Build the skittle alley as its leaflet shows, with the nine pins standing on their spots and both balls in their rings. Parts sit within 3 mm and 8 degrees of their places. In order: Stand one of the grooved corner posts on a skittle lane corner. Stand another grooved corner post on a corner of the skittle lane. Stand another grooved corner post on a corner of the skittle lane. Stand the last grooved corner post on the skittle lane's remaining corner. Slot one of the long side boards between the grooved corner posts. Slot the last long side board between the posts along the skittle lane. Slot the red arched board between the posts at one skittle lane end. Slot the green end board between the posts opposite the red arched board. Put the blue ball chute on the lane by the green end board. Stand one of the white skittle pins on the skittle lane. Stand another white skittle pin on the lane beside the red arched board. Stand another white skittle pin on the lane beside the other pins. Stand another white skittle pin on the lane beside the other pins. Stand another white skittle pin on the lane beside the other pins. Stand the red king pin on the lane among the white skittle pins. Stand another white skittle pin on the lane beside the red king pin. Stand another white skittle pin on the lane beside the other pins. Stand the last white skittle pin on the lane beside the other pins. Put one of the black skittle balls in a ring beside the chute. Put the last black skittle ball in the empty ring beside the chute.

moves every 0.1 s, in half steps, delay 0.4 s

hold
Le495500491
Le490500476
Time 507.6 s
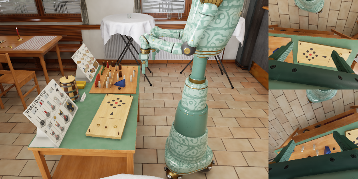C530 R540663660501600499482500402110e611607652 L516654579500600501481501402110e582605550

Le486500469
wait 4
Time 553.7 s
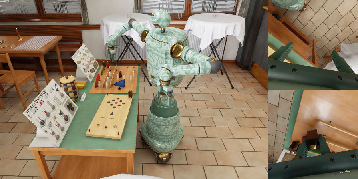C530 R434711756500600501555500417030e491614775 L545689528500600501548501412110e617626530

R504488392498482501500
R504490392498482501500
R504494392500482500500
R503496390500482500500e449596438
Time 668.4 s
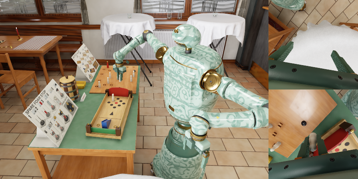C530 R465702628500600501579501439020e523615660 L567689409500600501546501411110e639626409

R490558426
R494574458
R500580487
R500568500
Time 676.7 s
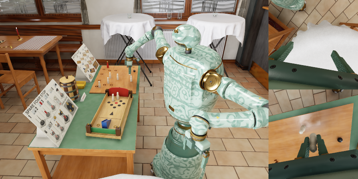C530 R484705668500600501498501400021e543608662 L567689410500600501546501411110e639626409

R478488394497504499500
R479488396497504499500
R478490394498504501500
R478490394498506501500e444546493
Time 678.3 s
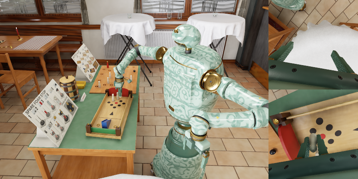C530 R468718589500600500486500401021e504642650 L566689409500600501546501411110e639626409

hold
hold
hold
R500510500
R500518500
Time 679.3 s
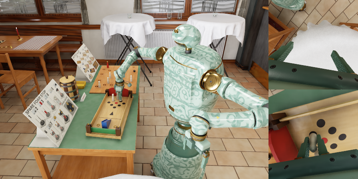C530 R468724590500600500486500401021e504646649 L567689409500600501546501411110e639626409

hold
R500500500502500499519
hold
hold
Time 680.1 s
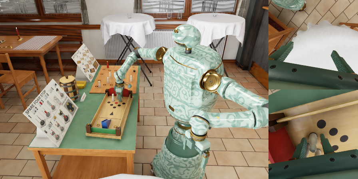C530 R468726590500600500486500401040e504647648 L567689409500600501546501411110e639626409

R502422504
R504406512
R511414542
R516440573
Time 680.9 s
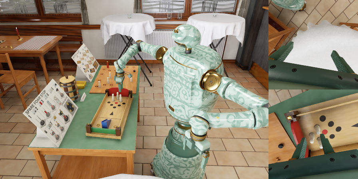C530 R470705596500600500486500401040e508634653 L566689409500600501546501411110e639626409

R522504610
R522504610
R524504610
R523506608
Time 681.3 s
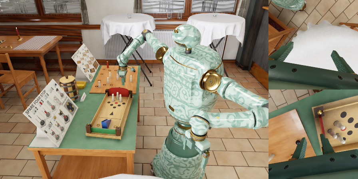C530 R474703619500600500486500401040e521613658 L567689409500600501546501411110e639626409

R523506608
R523504608e536504508
R524504610
R525506607
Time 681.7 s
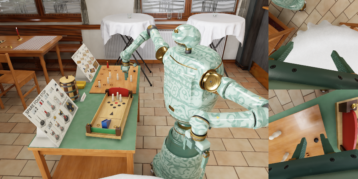C530 R479704643500600500486500401040e533605660 L567689409500600501546501411110e639626409

R521516595
R516526582
R509534552
R506534524
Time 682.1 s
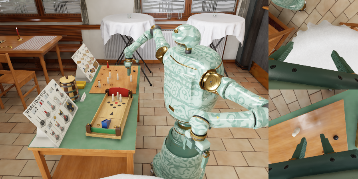C530 R484706667500600500486500401040e540605661 L567689410500600501546501411110e639626409

R502522508
hold
hold
hold
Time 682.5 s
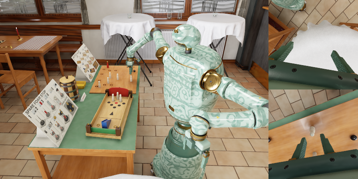C530 R487712681500600499486500401040e541610663 L567689410500600501546501411110e639626409

R499512498
R499530498
R497552499
R500564500
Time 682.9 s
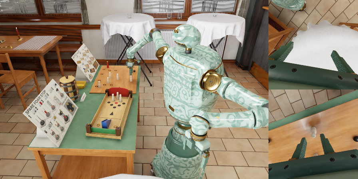C530 R487714682500600500486500401040e540612663 L567689410500600501546501411110e639626409

R500556500
R500538500
R500518500
hold
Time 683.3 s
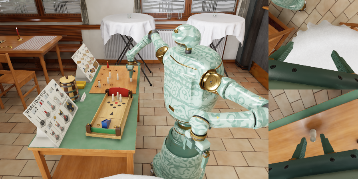C530 R487722682500600500486500401040e536615663 L567689410500600501546501411110e639626409

R500500500
hold
R502500499500500500460
hold
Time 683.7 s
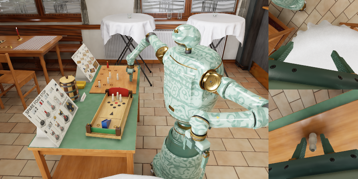C530 R487729682500600500486500401040e532620663 L567689410500600501546501411110e639626409

hold
hold
R501494502
R501474502
R500452496
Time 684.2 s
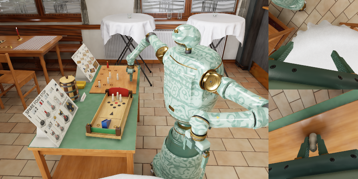C530 R487729682500600500486500401021e532620663 L567689410500600501546501411110e639626409

R498434474
R495428448e532456497
R490444421e520462494
R487464403e503470492
R487474394
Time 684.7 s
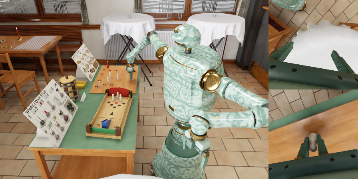C530 R487724681500600500486500401021e535617663 L566689410500600501546501411110e639626409

R487476394
R486476392
R486476392
R488476391e476504497
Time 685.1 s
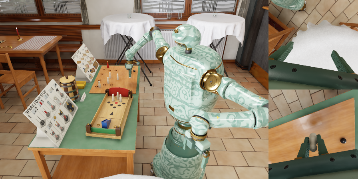C530 R485712666500600501486501401021e539608662 L567689410500600501546501411110e639626409

R488476396e472514499
R488476396
R487478394
R486484392
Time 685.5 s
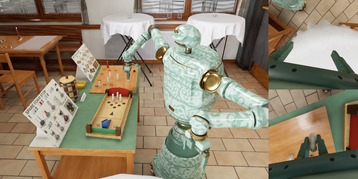C530 R482706642500600501486501401021e534604660 L567689410500600501546501411110e639626409

R487494394
R487504394
R488516396
R488534400498500501500
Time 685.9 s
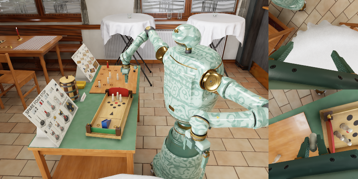C530 R479701619500600501486501401021e526608659 L567689410500600501546501411110e639626409

R489552411
R491566437
R495574464e481564472
R498566488e492534484
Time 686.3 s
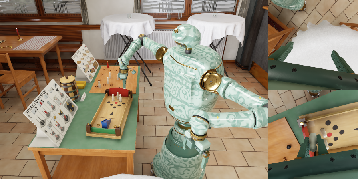C530 R477702596500600501486501401021e511626656 L567689410500600501546501411110e639626409

R499548498
R501524502
hold
hold
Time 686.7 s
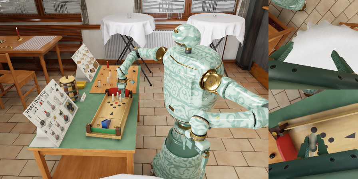C530 R475716581500600500486500401021e502648647 L566689409500600501546501411110e639626409

R501500502
R501500502
hold
hold
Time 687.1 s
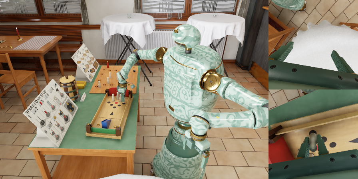C530 R475722581500600500486500401021e502651646 L567689409500600501546501411110e639626409

R501500502
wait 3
R500508500
R502516499
R502518499
R500514500
R498508501
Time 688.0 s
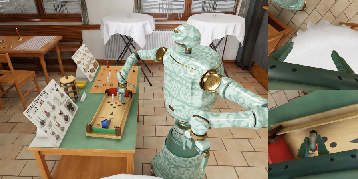C530 R475722581500600500486500401021e502650646 L567689409500600501546501411110e639626409

hold
hold
R500500500500500500519
hold
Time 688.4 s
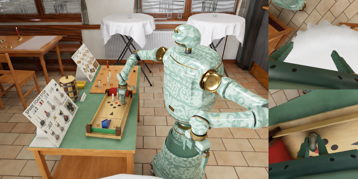C530 R475726581500600500486500401021e502652646 L567689409500600501546501411110e639626409

hold
hold
R503488501
R503470501
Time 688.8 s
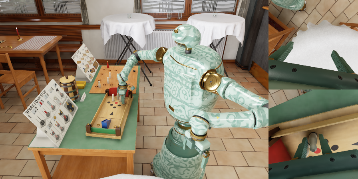C530 R475726581500600500486500401040e502652646 L567689409500600501546501411110e639626409

R500446500
R500424500
R502416512
R509422534
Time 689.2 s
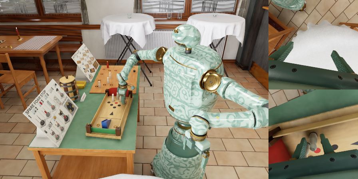C530 R475724581500600500486500401040e502652646 L566689409500600501546501411110e639626409

R513442554
R514472565
R514494561
R508506545
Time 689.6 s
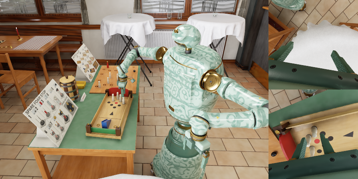C530 R475708583500600500487500401040e503644648 L566689409500600501546501411110e639626409

R504508529
hold
R502500504
hold
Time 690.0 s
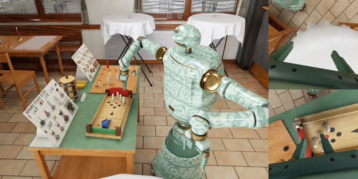C530 R478703596500600500486500401040e511627655 L567689410500600501546501411110e639626409

hold
B500499500
B499495500
B497489500
B496483500
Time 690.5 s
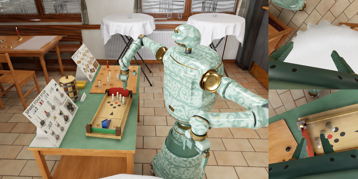C530 R478704598500600500486500401040e513623656 L567689409500600501546501411110e639626409

B495478500
B494473500
B493468500
B492464500
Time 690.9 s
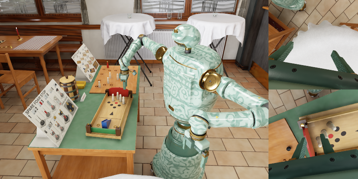C530 R478704600500600500486500401040e513623659 L566689411500600501546501411110e638626412

B491459501
B490456501
B489454500
B489452500
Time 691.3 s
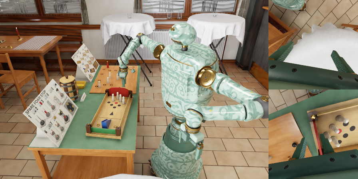C530 R475704612500600500486500401040e510623670 L563689423500600501546501411110e635626423

B489450500
B489449500
B488450500
B488451500
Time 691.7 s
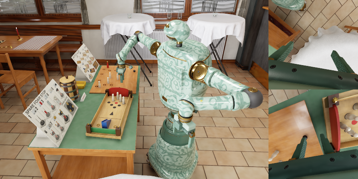C530 R469704631500600500487500401040e505623689 L558689442500600501546501411110e630626442

B489452500
B490454501
B490456501
B491460500
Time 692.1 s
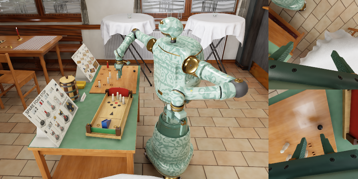C530 R463704653500600500487500401040e499623711 L552689464500600501546501411110e625626464

B492463500
B493468500
B494473500
B495479500
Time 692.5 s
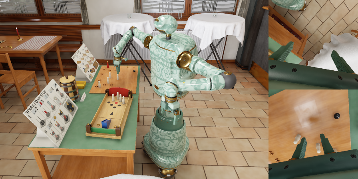C530 R458704673500600500487500401040e493623731 L547689484500600501547501412110e620626484

B496484500
B497489500
hold
hold
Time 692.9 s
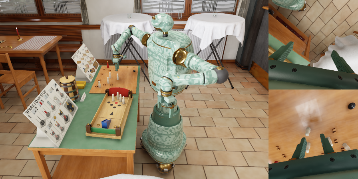C530 R454704687500600500487500401040e489623745 L543689498500600500547501412110e616626498

hold
hold
hold
hold
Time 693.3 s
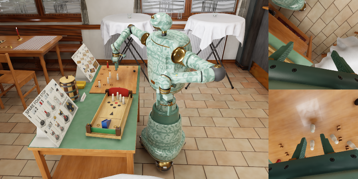C530 R453704692500600500487500401040e488623750 L542689504500600500547500412110e614626503

hold
R503528501
R502562504
R500584504
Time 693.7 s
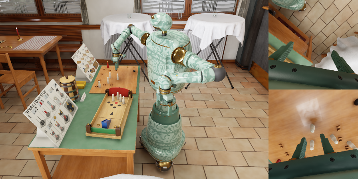C530 R453704692500600500487500401040e488623750 L542689503500600501547501412110e614626503

R501592502
R503580501
R503560501
R500532500
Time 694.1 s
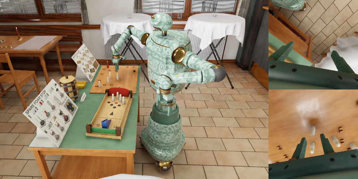C530 R453711692500600500487500401040e487626749 L542689503500600501547501412110e614626503

R500510500
hold
hold
R500498500500500500460
